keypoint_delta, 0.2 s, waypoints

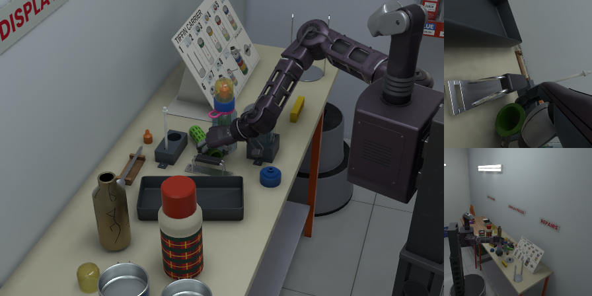R -38 1155 1521, -21 89 41, -97 -16 -15, 39, tips 12 12 105, 20 61 106, 6 67 105, -8 34 55, -18 33 50. Base. Camera 2030, -1 60 80, 100 1 0

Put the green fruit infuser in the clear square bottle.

R499480490483497496521503504t501518497i499493498m499492499r500500497l500500498 B500500500
